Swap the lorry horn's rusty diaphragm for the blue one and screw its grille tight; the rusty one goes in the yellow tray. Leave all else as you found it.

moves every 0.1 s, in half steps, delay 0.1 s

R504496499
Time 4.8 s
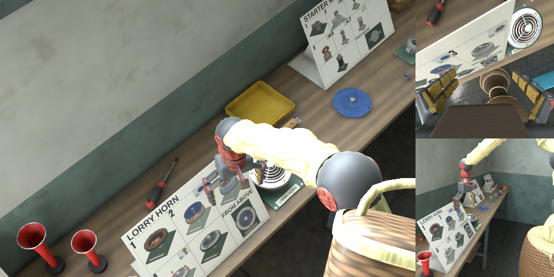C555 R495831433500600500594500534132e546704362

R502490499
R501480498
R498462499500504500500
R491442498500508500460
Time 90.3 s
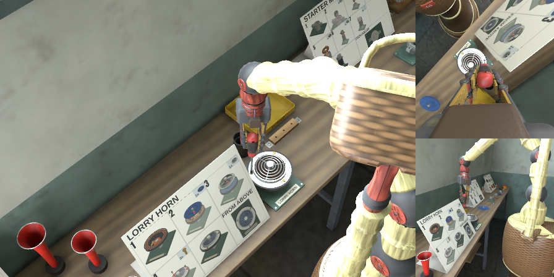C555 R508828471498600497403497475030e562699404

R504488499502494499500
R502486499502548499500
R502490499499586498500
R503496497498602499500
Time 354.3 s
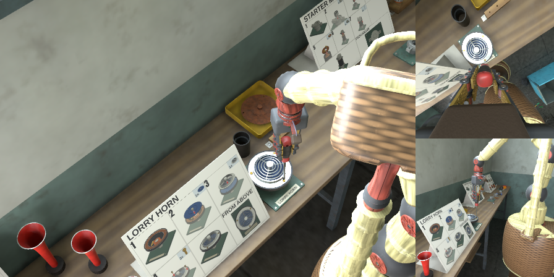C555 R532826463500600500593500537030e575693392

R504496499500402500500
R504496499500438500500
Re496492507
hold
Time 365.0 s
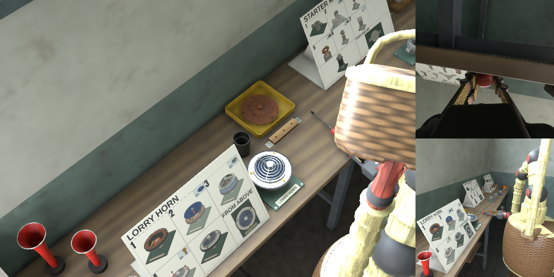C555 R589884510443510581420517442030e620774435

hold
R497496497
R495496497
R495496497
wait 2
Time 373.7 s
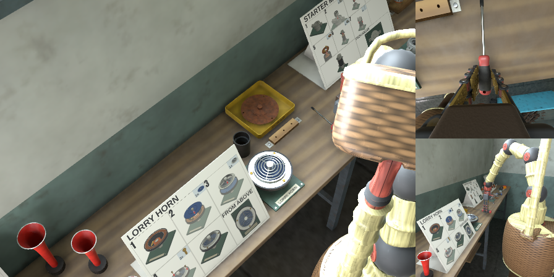C555 R586877512500600500581500558031e587728443

R450468484500508500500
R426460478501512502500
R405454472501516502500
R394454466500518500500
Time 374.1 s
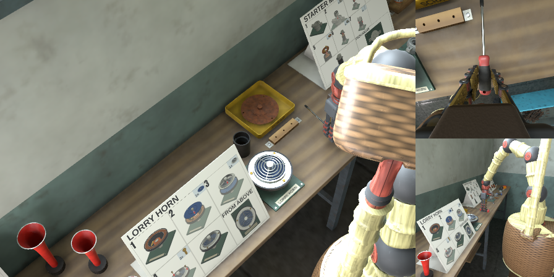C555 R577872510500600500584500554031e582724439

R387456466500518500500
R388456468499520502500
R390456467499520502500
R390454467499518502500
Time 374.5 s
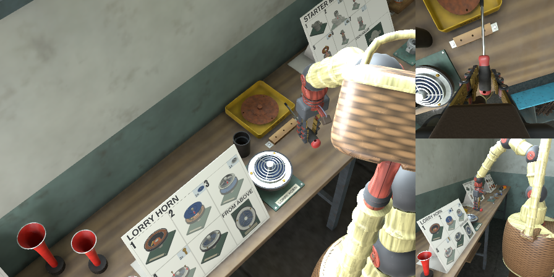C555 R550862502501600500592499539031e569717430

R390456467499518502500
R390454469499520502500
R389454472499520502500
R390454476499518502500
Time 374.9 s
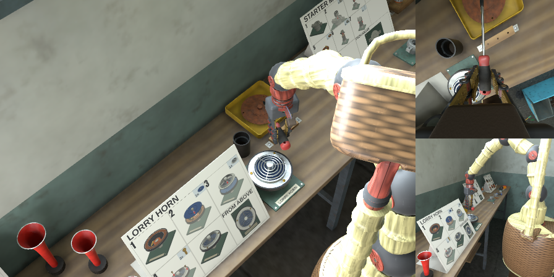C555 R529854497501600500596499527031e562715425

R392456490501520502500
R391458504501520502500
R392466515499520502500
R395480516499522502500
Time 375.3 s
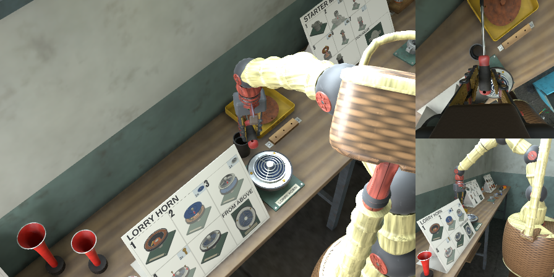C555 R502844495501600500599499511031e549716424

R397502501501522504500
R399522479501520504500
R404536458501520502500
R407544446502520501500
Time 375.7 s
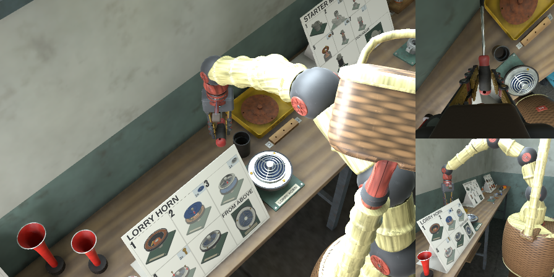C555 R482846496501600499600499497031e540722427

R409550439503518503500
R409552439501518504500
R411550439499520502500
R411550439499520502500
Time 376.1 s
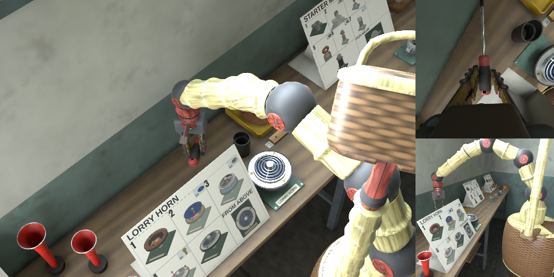C555 R458858482501600500598499481031e524733424

R409550439501518502500
R412552441501518502500
R419552445501518504500
R431552452501516504500
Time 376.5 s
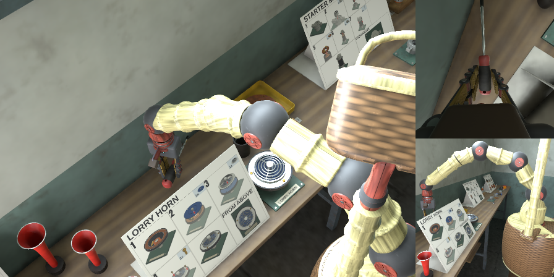C555 R438870470501600500594499467031e510745420

R451548464501510504500
R469546477501506502500
R487534491
R499524496
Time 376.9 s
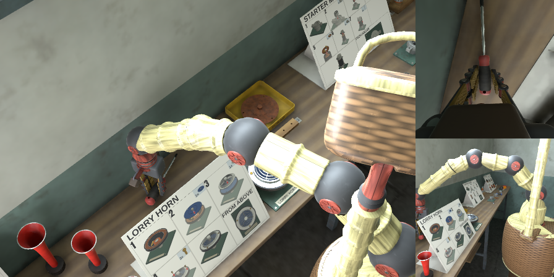C555 R428880464501600500592499461031e505752419

R504512499
hold
R504498499
hold
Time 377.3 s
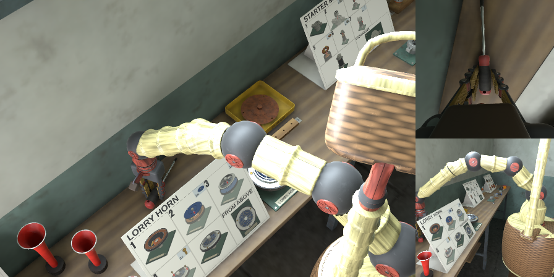C555 R428883464500600500592500460031e504755419

hold
R504498499500500500518
hold
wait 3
R501496498
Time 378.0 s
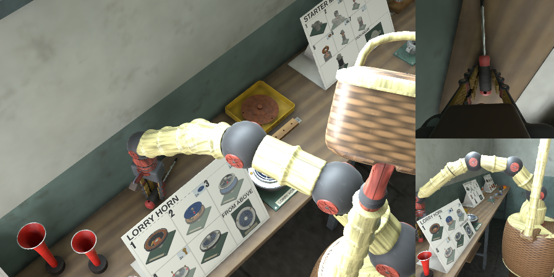C555 R428884464500600500592500460040e504755420

hold
hold
hold
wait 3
R506494500
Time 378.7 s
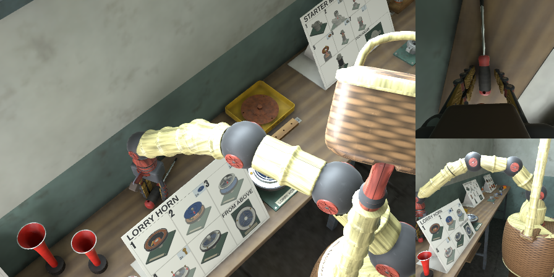C555 R428884464500600500592500460050e504755419

hold
hold
hold
R501486498
R503468497
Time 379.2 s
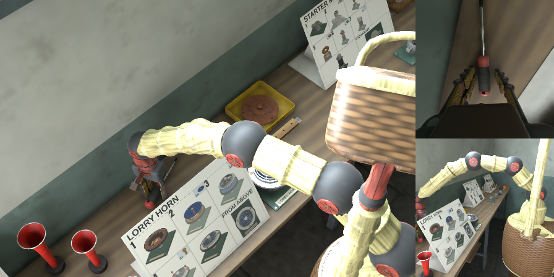C555 R428884464500600500592500460050e504754419

R507434494
R512404491500500500536
R511378489
R513374488
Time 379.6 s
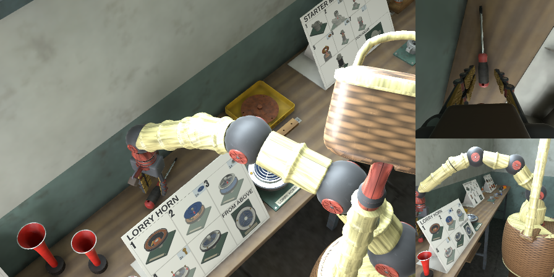C555 R429872463500600500592500460049e507746417

R510396491
R507430494
R505466497
hold
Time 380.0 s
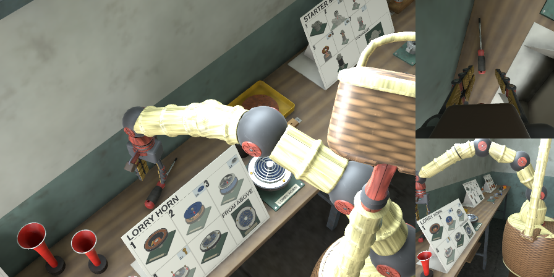C555 R431851461499600501592501460058e513734413

hold
hold
hold
hold
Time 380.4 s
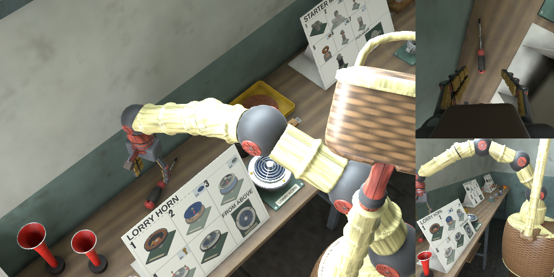C555 R431850461500600500592500460086e513733413

hold
hold
hold
hold
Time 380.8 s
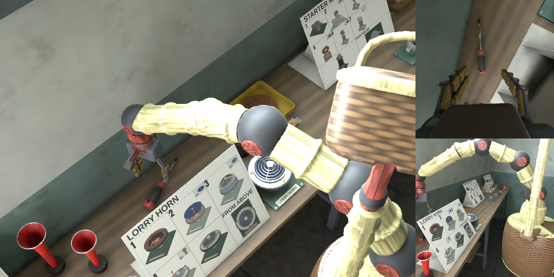C555 R431850461500600500592500460086e513733413

hold
hold
hold
hold
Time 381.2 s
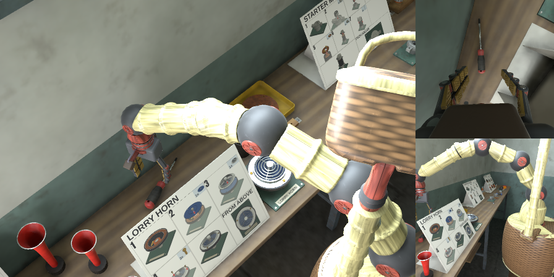C555 R431850461500600500592500460086e513733413

done
